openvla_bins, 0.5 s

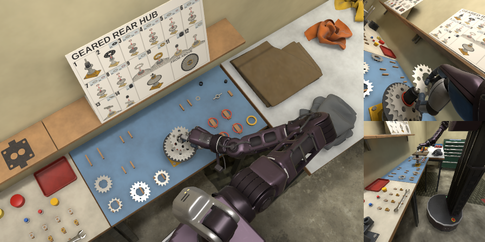R 18 77 1383, -45 15 88, -79 -52 -32, 11, tips 14 22 91, 14 55 92, 5 38 52, -8 36 47, -18 35 42. Base. Camera 2256, -1 -40 -92

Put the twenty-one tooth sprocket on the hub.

128 128 132 128 127 128 0 128 128 128 128 128 128 128 128 128 128 128 128 128 128 128 128 128 128
